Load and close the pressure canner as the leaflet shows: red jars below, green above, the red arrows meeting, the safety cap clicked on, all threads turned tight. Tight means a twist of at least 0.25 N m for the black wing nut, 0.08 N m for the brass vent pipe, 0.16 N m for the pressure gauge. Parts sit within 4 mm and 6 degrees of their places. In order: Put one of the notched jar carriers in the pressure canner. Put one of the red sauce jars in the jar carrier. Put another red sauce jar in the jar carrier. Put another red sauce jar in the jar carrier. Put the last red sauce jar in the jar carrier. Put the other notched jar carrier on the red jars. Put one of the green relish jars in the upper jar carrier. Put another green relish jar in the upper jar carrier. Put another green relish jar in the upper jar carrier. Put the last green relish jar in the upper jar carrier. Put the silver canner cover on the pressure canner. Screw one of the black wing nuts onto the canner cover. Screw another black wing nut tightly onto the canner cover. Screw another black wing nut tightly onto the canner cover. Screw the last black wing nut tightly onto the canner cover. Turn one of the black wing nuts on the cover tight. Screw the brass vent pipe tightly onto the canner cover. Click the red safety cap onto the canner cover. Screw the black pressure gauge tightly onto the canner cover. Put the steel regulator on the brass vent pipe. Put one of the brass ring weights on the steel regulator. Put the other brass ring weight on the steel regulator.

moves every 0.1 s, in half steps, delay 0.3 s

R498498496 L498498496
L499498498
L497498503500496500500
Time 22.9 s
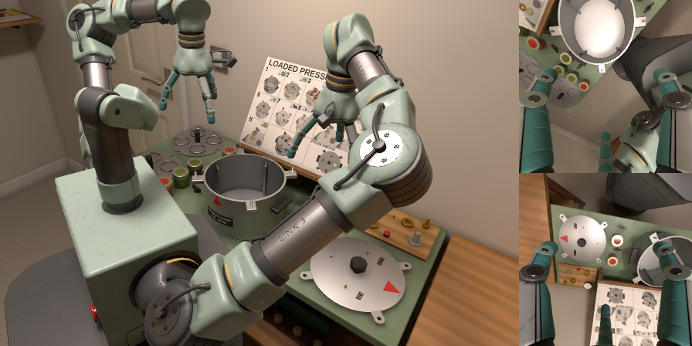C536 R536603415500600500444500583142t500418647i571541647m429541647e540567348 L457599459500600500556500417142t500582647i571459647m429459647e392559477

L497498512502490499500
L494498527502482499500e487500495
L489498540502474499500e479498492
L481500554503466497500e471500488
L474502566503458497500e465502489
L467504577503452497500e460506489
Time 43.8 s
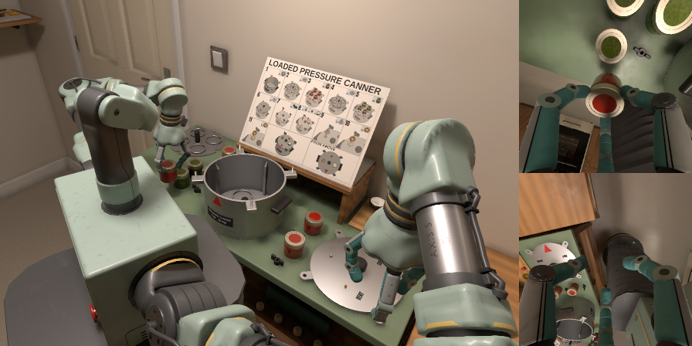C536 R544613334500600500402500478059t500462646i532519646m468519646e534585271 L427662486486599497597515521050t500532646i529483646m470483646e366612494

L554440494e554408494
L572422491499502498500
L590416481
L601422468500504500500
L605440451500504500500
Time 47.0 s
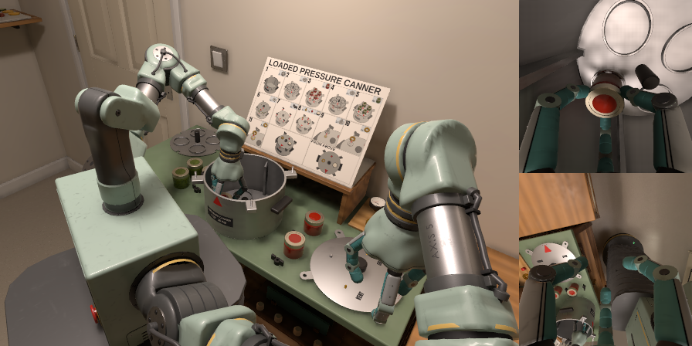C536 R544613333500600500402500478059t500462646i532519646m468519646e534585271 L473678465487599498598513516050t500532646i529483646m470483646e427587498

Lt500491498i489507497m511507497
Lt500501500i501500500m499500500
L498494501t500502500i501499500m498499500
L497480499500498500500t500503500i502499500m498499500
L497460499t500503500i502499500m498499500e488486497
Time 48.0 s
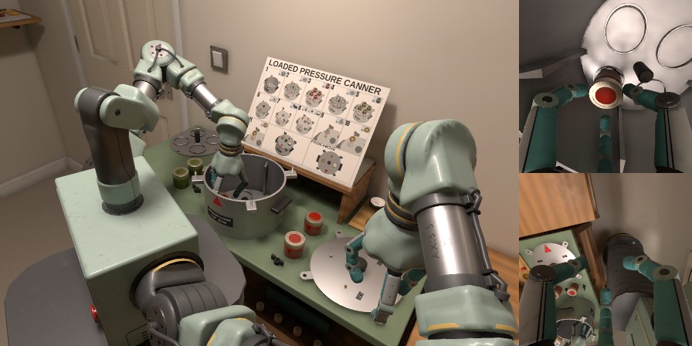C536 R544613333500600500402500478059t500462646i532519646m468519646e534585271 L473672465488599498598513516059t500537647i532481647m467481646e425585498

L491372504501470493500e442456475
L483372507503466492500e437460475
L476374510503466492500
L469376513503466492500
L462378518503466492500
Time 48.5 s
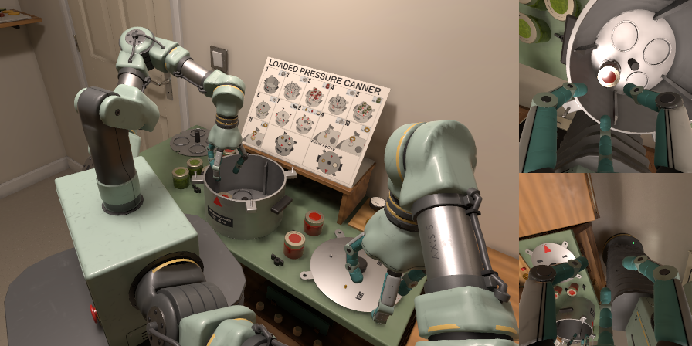C536 R544613333500600500402500478059t500462646i532519646m468519646e534585271 L472649466492600498595508530061t500538647i533481647m466481646e415576494

L452384525503466492500
L440394532506468493500e424486474
L424414541505476496500
L413434550
L414458549
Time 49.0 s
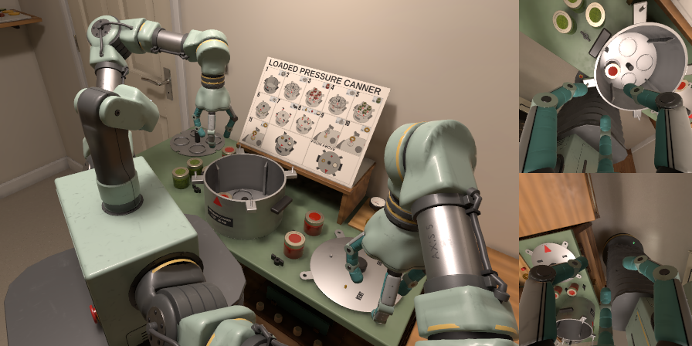C536 R544613333500600500402500478059t500462646i532519646m468519646e534585271 L465624469499600499585502553061t500538647i533481647m466481646e399568487

L425476543
L451490527
hold
hold
hold
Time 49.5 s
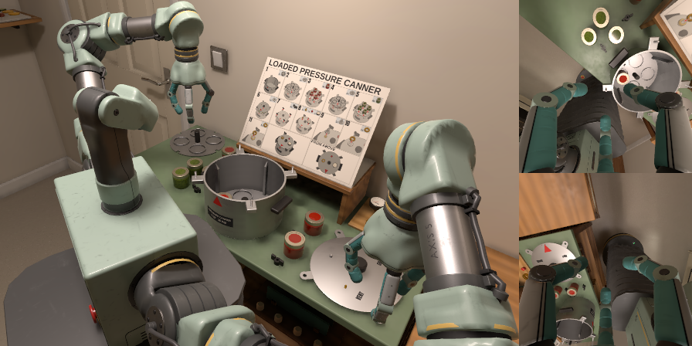C536 R544613333500600500402500478059t500462646i532519646m468519646e534585271 L449613479501600500580499560061t500538647i533481647m466481646e382571484

L499498498500500500500
hold
B498504497
B492514487
B485528475
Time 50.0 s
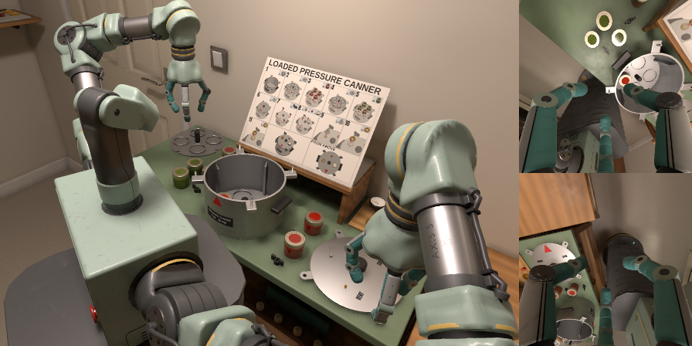C536 R544613333500600500402500478059t500462646i532519646m468519646e534585271 L447613480500600500580500560061t500538647i533481647m466481646e379571483

B479540464
B476547458
B476548457
B478542462
B484531472
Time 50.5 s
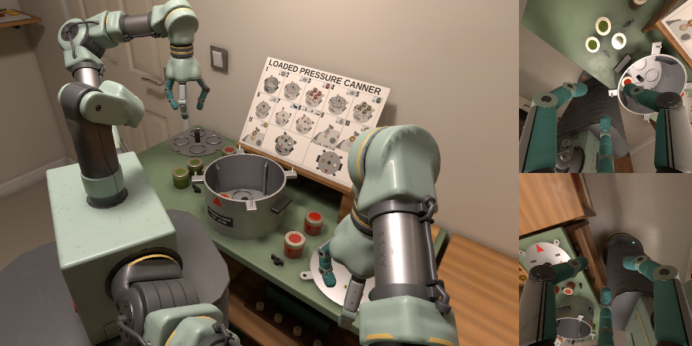C536 R529613331499600500401499486059t500462646i532519646m468519646e518585271 L445613485500600500585500553061t500538647i533481647m466481646e376572492

B492516485
hold
hold
hold
hold
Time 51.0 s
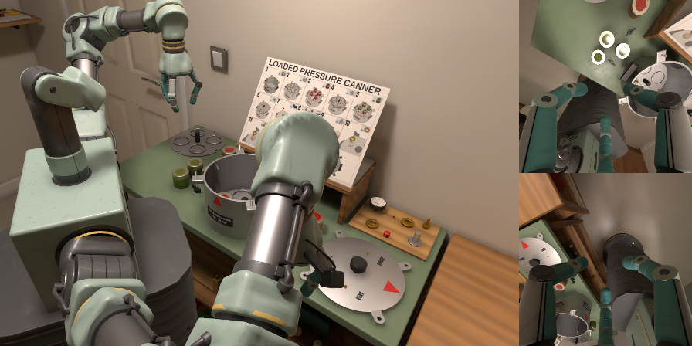C536 R507612332500600499400500497059t500462646i532519646m468519646e487585272 L439613494501600500590500544061t500538647i533481647m466481646e374571509

L485500506
hold
hold
hold
hold
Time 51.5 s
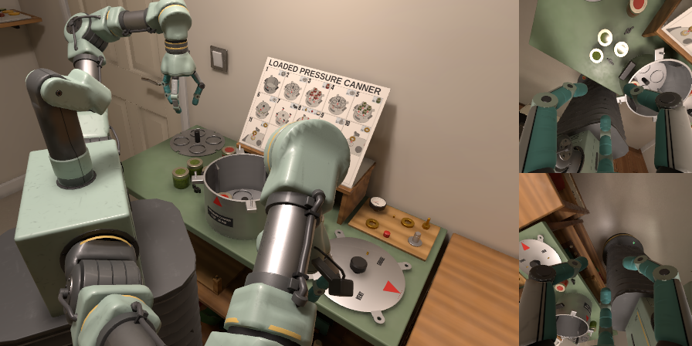C536 R509613331500600500400500496059t500462646i532519646m468519646e488585272 L440613493500600500590500544061t500538647i533481647m466481646e374572509

hold
hold
hold
hold
hold
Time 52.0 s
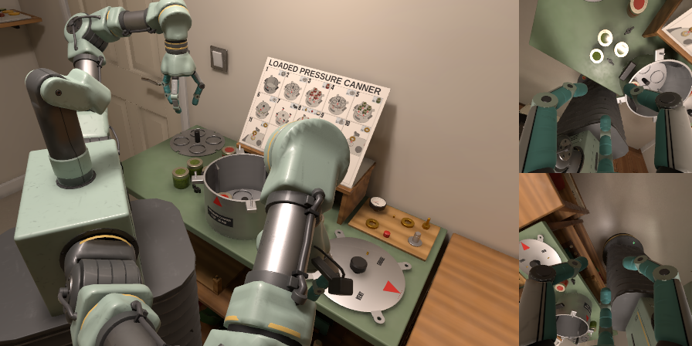C536 R509613331500600500400500496059t500462646i532519646m468519646e488585272 L441613493500600500590500544061t500538647i533481647m466481646e374572509

L496498502
L493496503499498498500
L488496507498496496500
L482496510498494494500
L479496511496492495500e476510499
L476496515496490495500e471510497
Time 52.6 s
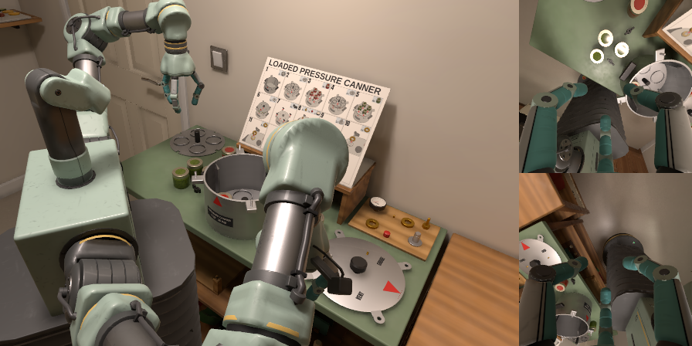C536 R509613331500600500400500496059t500462646i532519646m468519646e488585272 L440613493500600500590500545061t500538647i533481647m466481646e373572509

L474496515495490493500e467514499
L472498516495490493500e464522502
L468500518492490492500e462528503
L467502519492490491500e460532504
L467504519489488489500e458538505
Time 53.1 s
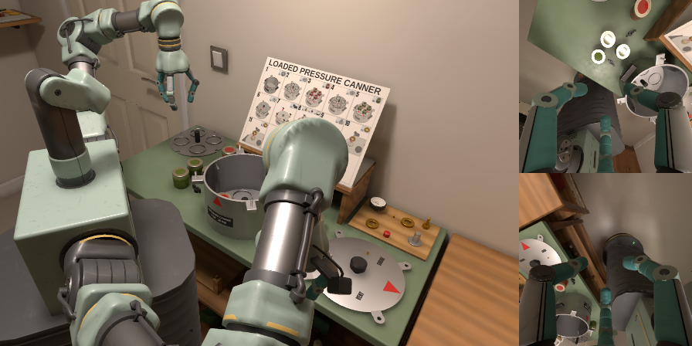C536 R509613331500600500400500496059t500462646i532519646m468519646e488585272 L436612496504600497587498550061t500538647i533481647m466481646e368575509

L466506517489488489500e461542506
L468508516487490490500e464546507
L469510515486490488500e465550509
L471514514485492489500e467554510
L475516513485494489500e472558512
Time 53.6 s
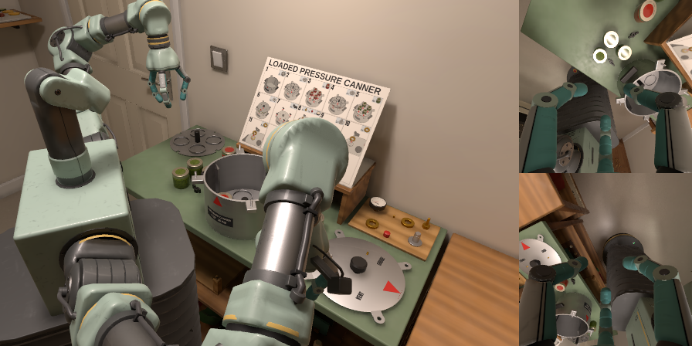C536 R509613331500600500400500496059t500462646i532519646m468519646e488585272 L430613500512599491582495557061t500538647i533481647m466481646e359583510

L481520510484496487500e479562513
L485520506484498487500
L491520504482500488500
L496520500483502490500
L503520497483504490500
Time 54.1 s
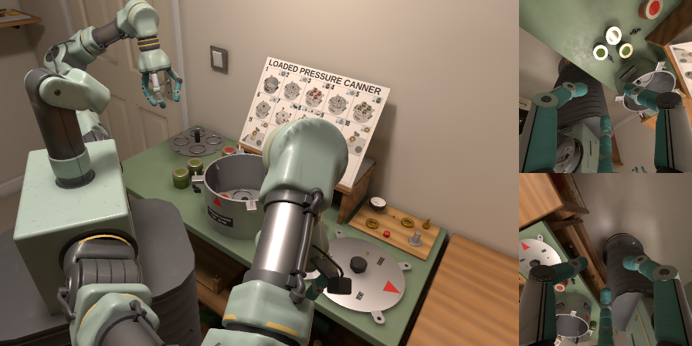C536 R509613331500600500400500496059t500462646i532519646m468519646e488585272 L425617503521596481578495562061t500538647i533481647m466481646e352595512

L508518494485508489500e518560523
L516518491485510491500e526560526
L521516489488512492500e539558529
L526514485490512496500e544548527
L530512483492512497500e548538527
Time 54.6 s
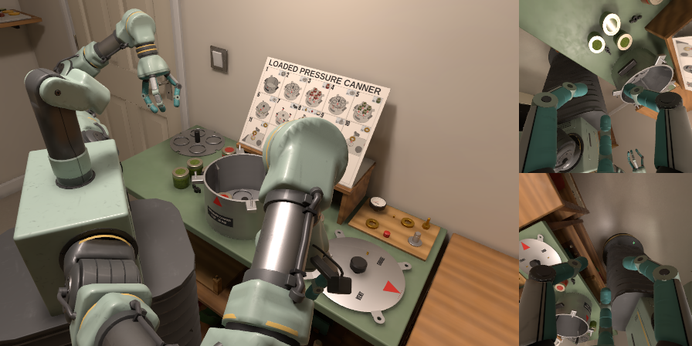C536 R509613331500600500400500496059t500462646i532519646m468519646e488585272 L425621503529590468579497561061t500538647i533481647m466481646e352609516

L533510480493512499500e557532526
L536506478496512502500e563526525
Re502496499 L538504477498512505500e567514524
Re500496500 L538500477501512506500e568502521
L537498475506512508500e568492517
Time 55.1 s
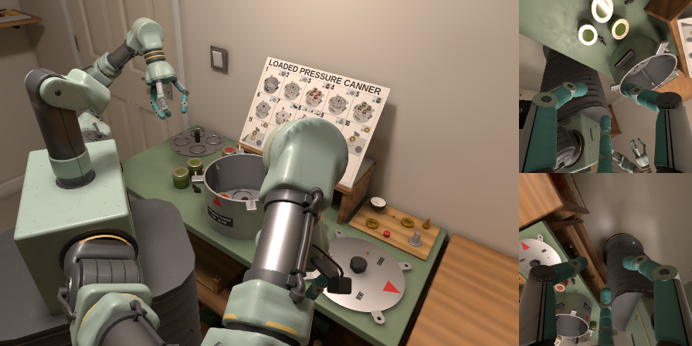C536 R509613331500600500400500496059t500462646i532519646m468519646e488585272 L431624500529586459584498554061t500538647i533481647m466481646e360618522

L537494474508512509500e569484514
L535490474511510511500e566472511
L531486476514508512500e558466508
L527484478515506511500e556458504
L524482479517504510500e550452500
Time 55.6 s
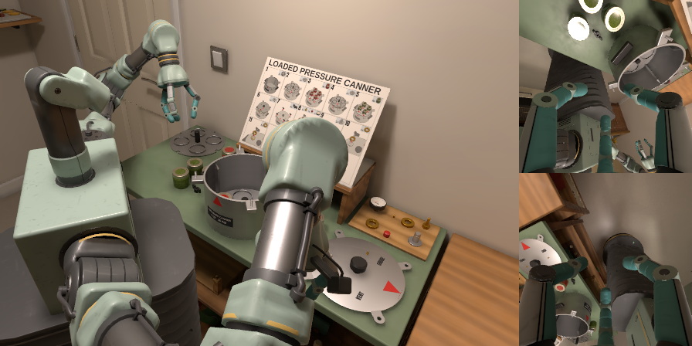C536 R509613331500600500400500496059t500462646i532519646m468519646e488585272 L439625495521588457588502547061t500538647i533481647m466481646e374619526

L523482482520502511500e547448498
L519480483520500511500e542448495
L513478486522498510500e534446492
L511476489521496508500e530446489
L507476491521496508500e525446487
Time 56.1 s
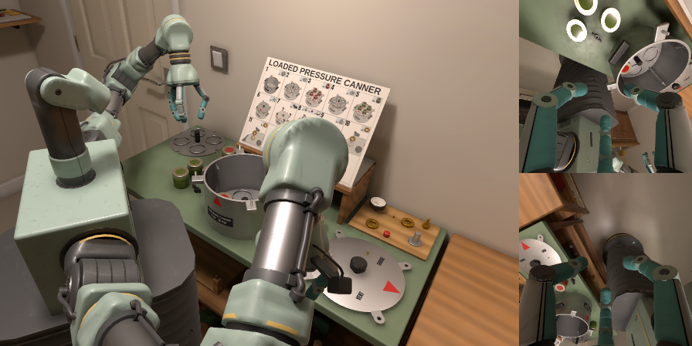C536 R509613331500600500400500496059t500462646i532519646m468519646e487585272 L445623491511594467590504543061t500538647i533481647m466481646e385610527

L505478491520496507500e521450487
L504478494518494507500e515448485
L500478496518494507500e513450484
L499480498518494506500e509456485
L497482499515494505500e507462486
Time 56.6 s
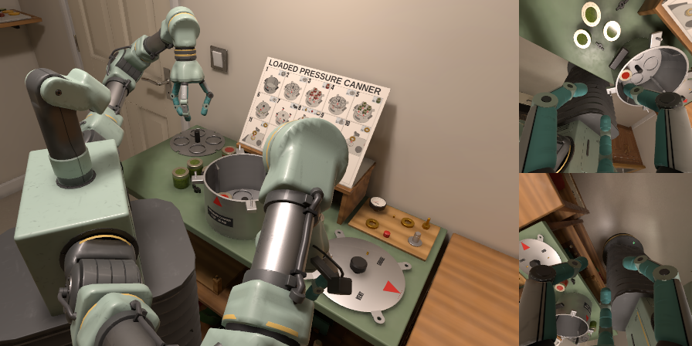C536 R509613331500600500400500496059t500462646i532519646m468519646e487585272 L448618490505598482589504546061t500538647i533481647m466481646e391599525

L497484499512494503500e505466487
L496484500512494503500
L496486500510494502500
L496488500507496501500
L497492499505498502500
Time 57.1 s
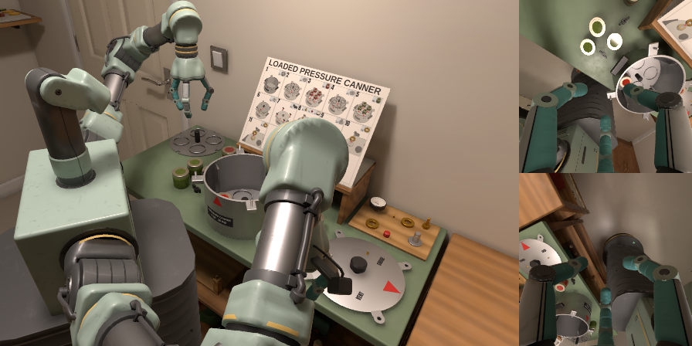C536 R509613331500600500400500496059t500462646i532519646m468519646e487585272 L448615489501600494587502550061t500538647i533481647m466481646e393590522

L497494499
hold
hold
L516498476499492498500t500505500i505498500m496498500e518486492
L536498452498484496500t500507500i506496500m494496500e543478488
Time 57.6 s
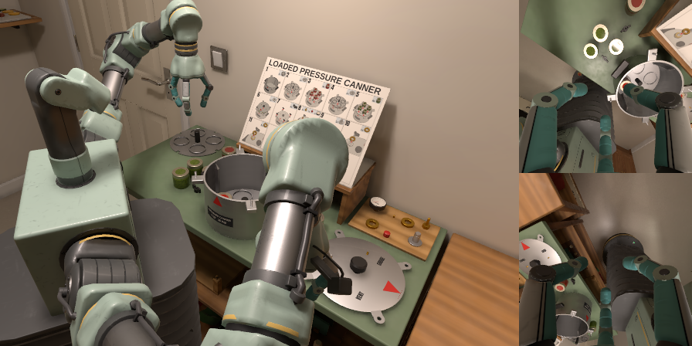C536 R509613331500600500400500496059t500462646i532519646m468519646e488585272 L447613490500600500585501552061t500538647i533481647m466481646e393586520

L559498423498476496500t500506500e578476484
L573498406498470496500i503498500m497498500
L580498397498466496500
L583498393498466494500
L584502395498464494500
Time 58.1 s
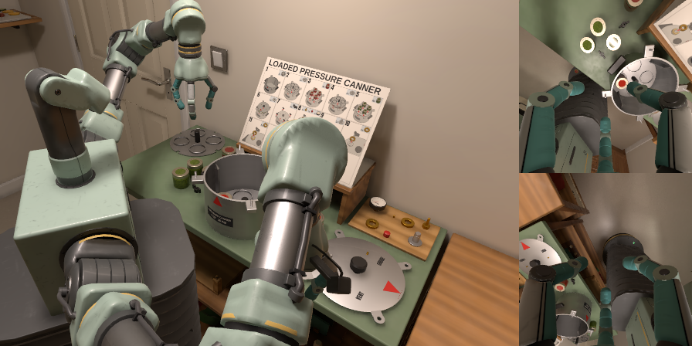C536 R508613331500600500400500496059t500462646i532519646m468519646e487585272 L452613484501600499581500558072t500544647i538478647m462478646e399583518

L584510397498464494500
L586522405499464494500
L588534410499466494500
L590548420499466494500
L591562429498466494500
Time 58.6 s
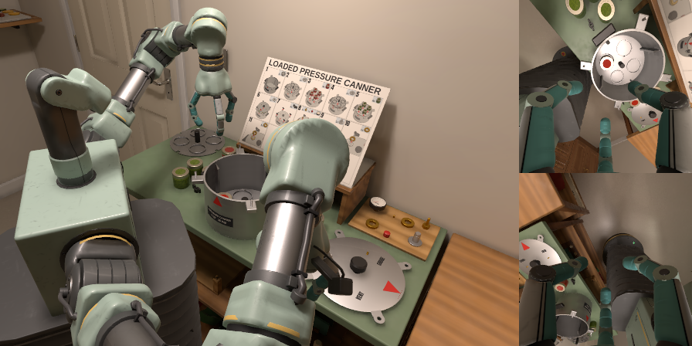C536 R509613331500600500400500496059t500462646i532519646m468519646e487585272 L471613462504600500564498577075t500545647i539477647m461477646e424579510

L590572440499464494500
L589580449499466494500
L587586454499466494500
L586590457499466494500
L586590457501466493500
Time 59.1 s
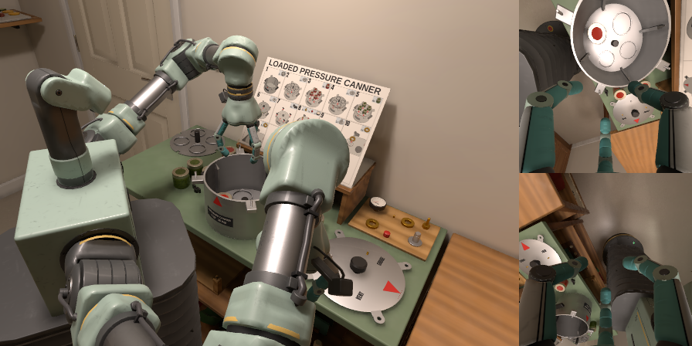C536 R509613331500600500400500496059t500462646i532519646m468519646e487585272 L490624445507600501543496590075t500545647i539477647m461477646e447584499

L584590458501464493500
L584590458501466493500
L582592459501466493500
L574600464502470495500
L559606471502476495500
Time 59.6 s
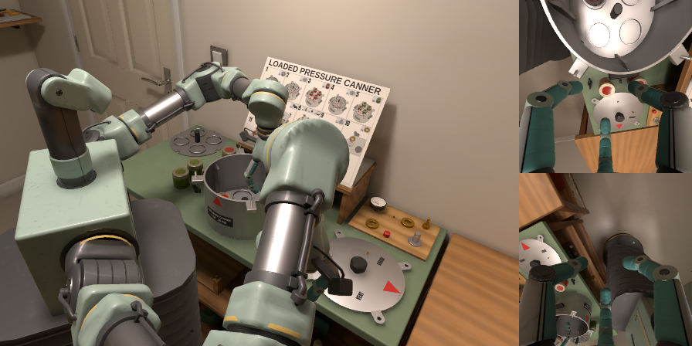C536 R509613331500600500400500496059t500462646i532519646m468519646e487585272 L510643435510599504518494598075t500545647i539477647m461477646e463596489

L540604481501484497500
L522590491
L507558497
L500528500
hold
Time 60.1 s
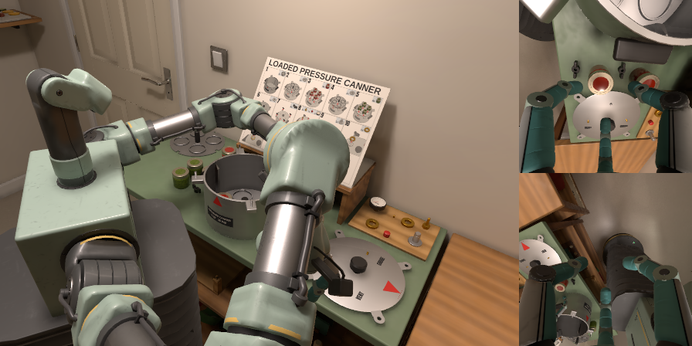C536 R509613331500600500400500497059t500462646i532519646m468519646e487585272 L525665427512599508498492600075t500545647i539477647m461477646e474610478

hold
hold
hold
hold
hold
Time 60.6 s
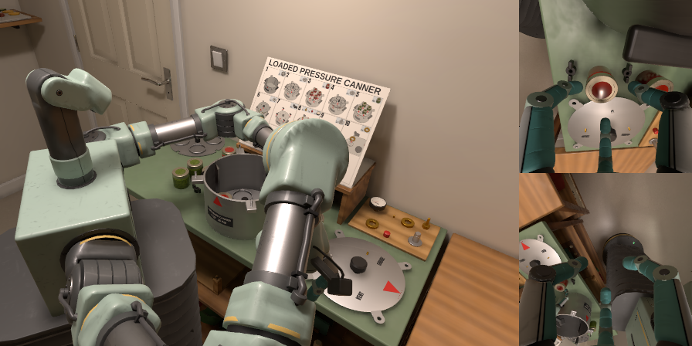C536 R509613331500600500400500496059t500462646i532519646m468519646e487585272 L526673427512599508497493600075t500545647i539477647m461477646e475616478

L496496502
L494496502
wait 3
L496512500t500496500i496502500m503502500
L493528499t500495500i496503500m504503500
L493542499t500495500i496503500m504503500
L496542500497500499500t500495500i496503500m504502500
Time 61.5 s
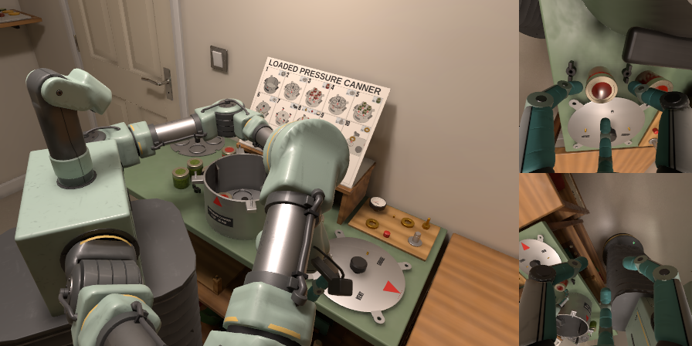C536 R509613331500600500400500496059t500462646i532519646m468519646e487585272 L526673427512599508497493600075t500545647i539477647m461477646e475616478

L496528502t500495500i495503500m504502500
L496512502t500495500i495502500m504502500
Lt500495500i495502500m504502500
Lt500495500i500500499m504502500
Lt500500499i501500500m504502500
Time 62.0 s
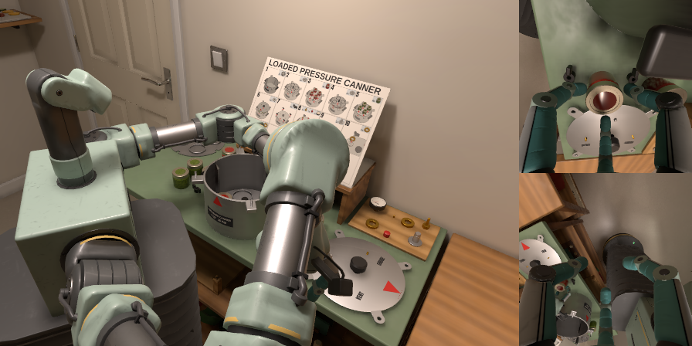C536 R509613331500600500400500496059t500462646i532519646m468519646e487585272 L526680427512599507497493600061t500538647i533481647m466480647e475621479

Lt500488496i485509495m515508495
Lt500476491i469518486m528517486
Lt500467485i460523476m538522477
L497494499i461522476
L497488499
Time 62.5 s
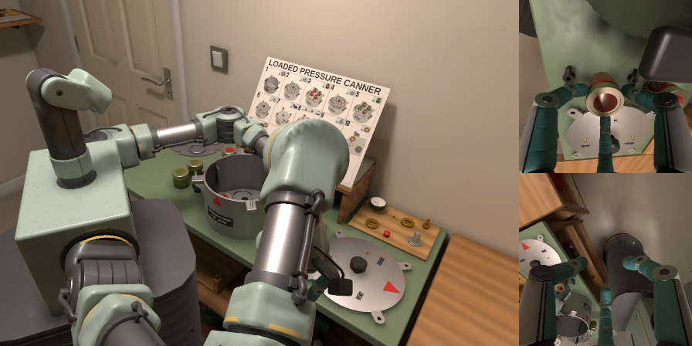C536 R509613331500600500400500496059t500462646i532519646m468519646e487585272 L526681427512599507497494600053t500534646i531482646m470482647e475621479

L498468501
L498444501500502500500t500470486
L496414502502506499500
L495388504502512499500
L491374510500516500500
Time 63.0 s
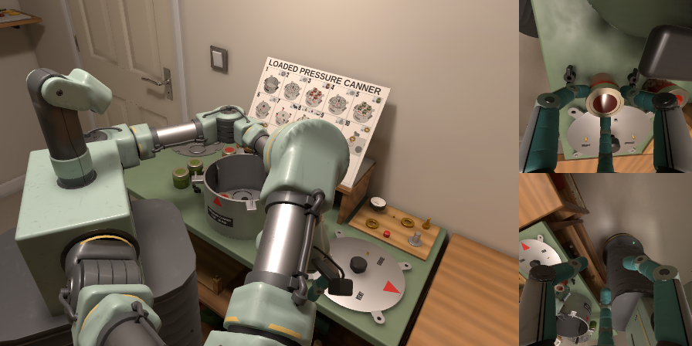C536 R509613331500600500400500496059t500462646i532519646m468519646e487585272 L525679427512599507497494600050t500532646i529483646m471483646e475620479

L486370523500520500500
L476380545500522500500
L465392567500524500500
L456410586500522500500
L450426597500522500500
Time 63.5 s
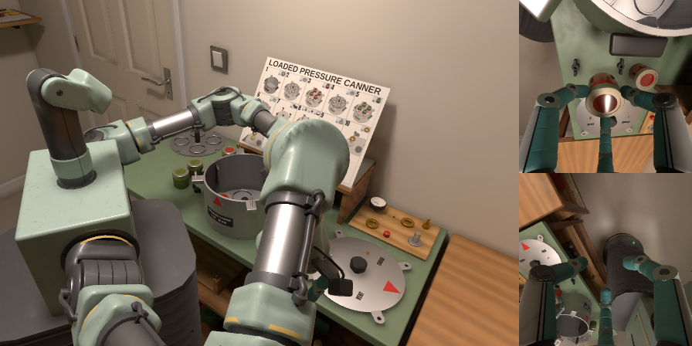C536 R509613331500600500400500496059t500462646i532519646m468519646e487585272 L525658428513599506505493600050t500532646i529483646m471483646e473605479

L446448608500522500500e428484581
L444468613500524500500e424496582
L443494616500522500500
L446516612500522500500
L451550595500516500500
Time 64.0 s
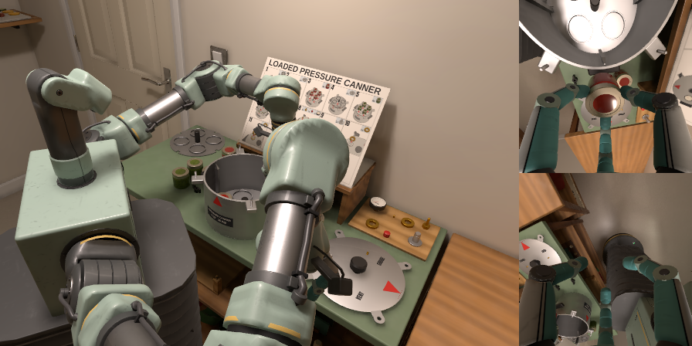C536 R509613331500600500400500496059t500462646i532519646m468519646e487585272 L517640445514599504522493597050t500532646i529483646m471483646e460594492

L461580573500510500500
L478606544
L490616522
L494604507
L496582500
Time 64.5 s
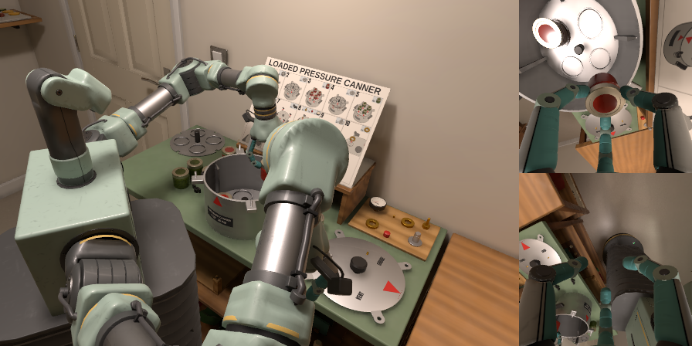C536 R509613331500600500400500496059t500462646i532519646m468519646e487585272 L507646467515599502535493593050t500532646i529483646m471483646e444600509

L496546500
L497520499
L498502501500500500500
hold
L498496501
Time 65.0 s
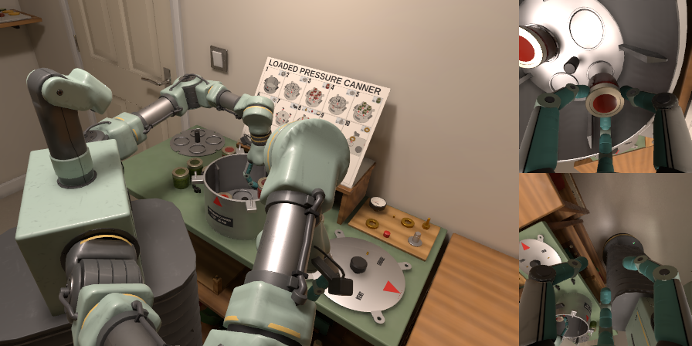C536 R509613331500600500400500496059t500462646i532519646m468519646e487585272 L505666470514599502536493593050t500532646i529483646m471483646e443613513

Lm538520477
L496504502
L497516503501500502500
L497532503
L499546503
L498548501
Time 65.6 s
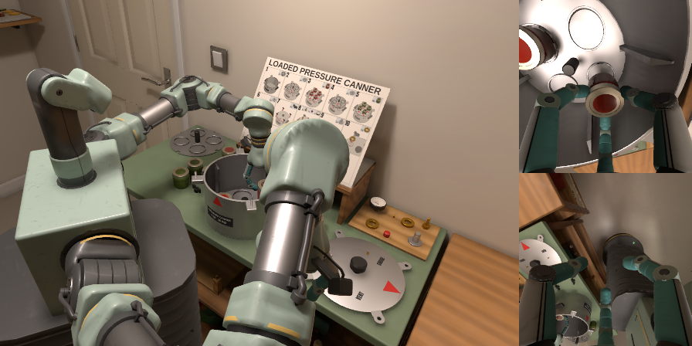C536 R509613331500600500400500496059t500462646i532519646m468519646e487585272 L505667470514599502536493593050t500532646i529483646m471483646e443613513

L496542502
L496528500
L496514500
hold
hold
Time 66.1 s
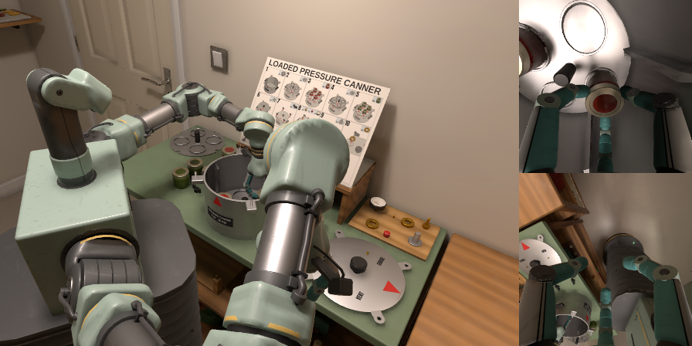C536 R509613331500600500400500496059t500462646i532519646m468519646e487585272 L506677470513599502536493593050t500532646i529483646m471483646e443619514

L498498501t500477491i470518485m530517485
L498498501500502500500t500492498i489507497m511506497
Lt500501500i501500500m499500500
L498494501500500500500t500502500i501499500m499499500
L498478501t500502500i502499500m498498500
L498460501t500502500i502499500
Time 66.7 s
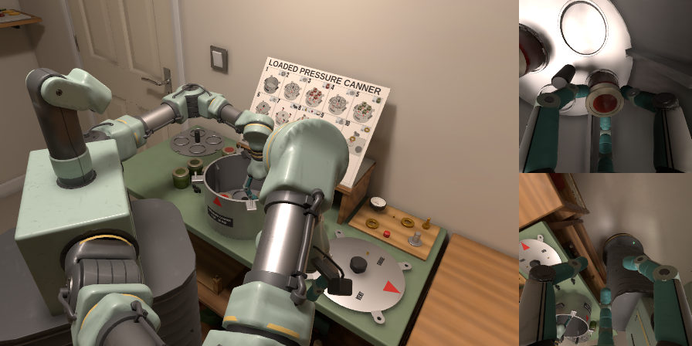C536 R509613331500600500400500496059t500462646i532519646m468519646e487585272 L505678470513599502536493593052t500533646i530482646m470483646e443620514

L497440499m499499500
L496426500
L496404500499508498500t500502500
L493384505500518500500m499500500
L474382522500526500500t500502500i501500500
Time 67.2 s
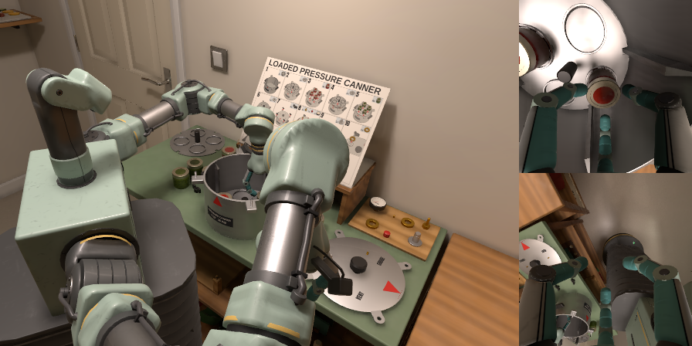C536 R509613331500600500400500496059t500462646i532519646m468519646e487585272 L506672470513599502536493593058t500536646i533481647m468481646e443617514

L451396543500530500500
L422430568500530500500
L406460586500532500500
L396480594500532500500
L395486597500532500500
